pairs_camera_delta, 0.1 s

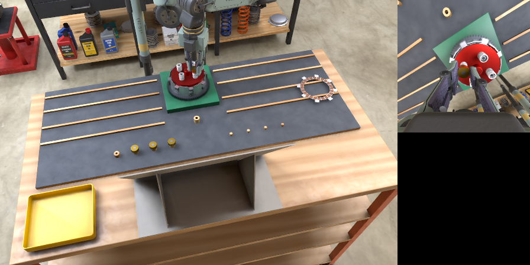R -13 -225 1164, 3 61 79, -95 -24 22, 23. Base. Camera 926, -3 -61 -79

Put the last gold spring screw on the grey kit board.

position x=+0 y=+0 z=+0 rotation rx=-0.8 ry=-16.8 rz=-21.7 grip=-12 | base forward=+0 left=+0 turn_left=+0.0
